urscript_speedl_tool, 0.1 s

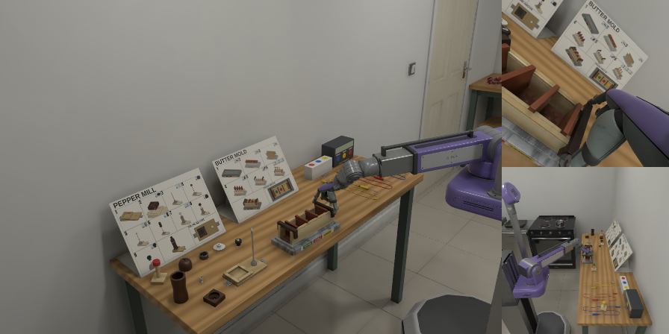R 269 910 1607, -1 100 1, -65 -2 76, 59, tips 22 -5 121, 21 109 117, 6 30 89, -8 31 78, -18 32 71. Base. Camera 1865, -2 40 91, 100 5 0

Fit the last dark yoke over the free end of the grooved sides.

speedl(in_tool([0.000, 0.000, 0.000, 0.00, 0.00, 0.00]), a=5)
rq_move(36)
set_thumb([0.024, -0.051, -0.020])
set_index([0.000, 0.000, 0.000])
set_middle([0.000, 0.000, 0.000])
set_ring([0.000, 0.000, 0.000])
set_little([0.000, 0.000, 0.000])
set_base([0.000, 0.000, 0.00])
